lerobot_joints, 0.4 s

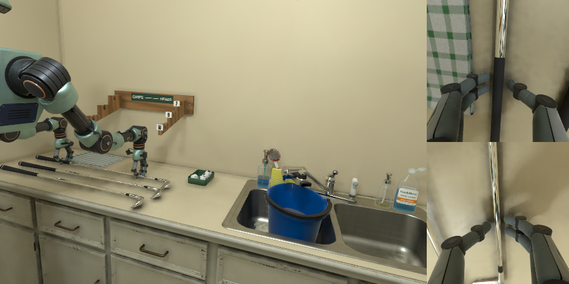R joints 38 -6 55 -5 -91 4, 615 -182 21, 2 0 -100, 100 0 2, 22, tips 0 -20 145, 12 18 146, -12 19 146. L joints 34 12 60 11 -89 -6, 613 346 22, 10 0 -100, -100 0 -10, 29, tips 0 24 145, 12 -22 146, -12 -23 146. Torso joints 865. Base. Camera -499 -955 510, 93 30 -21, 32 -95 6
{"right_j1.pos": 38.1, "right_j2.pos": -6.0, "right_j3.pos": 54.5, "right_j4.pos": -4.8, "right_j5.pos": -91.5, "right_j6.pos": 3.6, "right_grip.pos": 17, "right_thumb_x.pos": 0.0, "right_thumb_y.pos": -19.9, "right_thumb_z.pos": 145.0, "right_index_x.pos": 11.5, "right_index_y.pos": 18.3, "right_index_z.pos": 146.4, "right_middle_x.pos": -11.5, "right_middle_y.pos": 19.3, "right_middle_z.pos": 146.3, "left_j1.pos": 34.4, "left_j2.pos": 12.2, "left_j3.pos": 59.5, "left_j4.pos": 10.6, "left_j5.pos": -88.6, "left_j6.pos": -6.1, "left_grip.pos": 23, "left_thumb_x.pos": 0.0, "left_thumb_y.pos": 23.5, "left_thumb_z.pos": 145.1, "left_index_x.pos": 11.5, "left_index_y.pos": -22.1, "left_index_z.pos": 146.3, "left_middle_x.pos": -11.5, "left_middle_y.pos": -23.0, "left_middle_z.pos": 146.1, "t1.pos": 865.2, "forward.pos": 0.0, "left.pos": 0.0, "turn_left.pos": 0.0}

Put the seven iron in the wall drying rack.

{"right_j1.pos": 39.5, "right_j2.pos": -5.9, "right_j3.pos": 51.1, "right_j4.pos": -4.7, "right_j5.pos": -90.7, "right_j6.pos": 3.8, "right_grip.pos": 7, "right_thumb_x.pos": 0.0, "right_thumb_y.pos": -14.6, "right_thumb_z.pos": 145.0, "right_index_x.pos": 11.5, "right_index_y.pos": 11.7, "right_index_z.pos": 146.4, "right_middle_x.pos": -11.5, "right_middle_y.pos": 13.0, "right_middle_z.pos": 146.3, "left_j1.pos": 35.4, "left_j2.pos": 12.0, "left_j3.pos": 56.9, "left_j4.pos": 10.4, "left_j5.pos": -87.7, "left_j6.pos": -6.4, "left_grip.pos": 14, "left_thumb_x.pos": 0.0, "left_thumb_y.pos": 17.1, "left_thumb_z.pos": 145.1, "left_index_x.pos": 11.5, "left_index_y.pos": -15.7, "left_index_z.pos": 146.3, "left_middle_x.pos": -11.5, "left_middle_y.pos": -17.8, "left_middle_z.pos": 146.1, "t1.pos": 865.2, "forward.pos": 0.0, "left.pos": 0.0, "turn_left.pos": 0.0}
